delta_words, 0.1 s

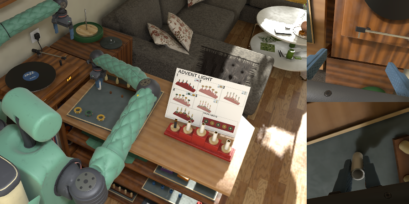R -260 1311 1529, 0 100 0, 46 0 89, 20. L -482 1072 1709, 0 100 0, -87 0 49, 110. Camera 1361, 4 69 73, 100 -6 0

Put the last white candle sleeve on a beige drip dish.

R right 13 up 25 near 9 close 9 L right 0 tipaway 0
